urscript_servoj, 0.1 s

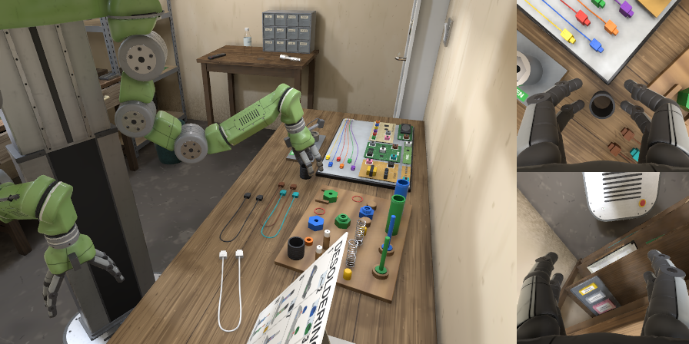R joints -15 -54 55 111 122 146 51, 272 -145 795, 0 0 -100, 9 100 0, 126, tips 18 -74 147, 18 74 147, -18 74 147, -18 -74 147. L joints 55 -18 59 77 137 119 -123, 335 586 843, 17 32 -93, 89 -45 1, 60, tips 18 38 147, 18 -38 147, -18 -38 146, -18 37 146. Torso joints 645. Base. Camera 959 -232 1427, -63 58 -51, 69 72 -3
servoj([-0.2573, -0.9492, 0.9608, 1.9429, 2.1216, 2.5511, 0.8913]) # right
rq_move(0) # right
set_thumb([0.018, -0.074, 0.147]) # right
set_index([0.018, 0.074, 0.147]) # right
set_middle([-0.018, 0.074, 0.147]) # right
set_ring([-0.018, -0.074, 0.147]) # right
servoj([0.9668, -0.3071, 1.0259, 1.3374, 2.3898, 2.0852, -2.1521]) # left
rq_move(134) # left
set_thumb([0.018, 0.038, 0.147]) # left
set_index([0.018, -0.038, 0.147]) # left
set_middle([-0.018, -0.038, 0.146]) # left
set_ring([-0.018, 0.037, 0.146]) # left
set_torso([0.645])
set_base([0.000, 0.000, 0.0000])

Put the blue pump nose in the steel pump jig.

servoj([0.9644, -0.3074, 1.0532, 1.3329, 2.3689, 2.1196, -2.1707]) # left
rq_move(141) # left
set_thumb([0.018, 0.035, 0.147]) # left
set_index([0.018, -0.035, 0.147]) # left
set_middle([-0.018, -0.035, 0.146]) # left
set_ring([-0.018, 0.034, 0.146]) # left
set_base([0.000, 0.000, -0.0001])
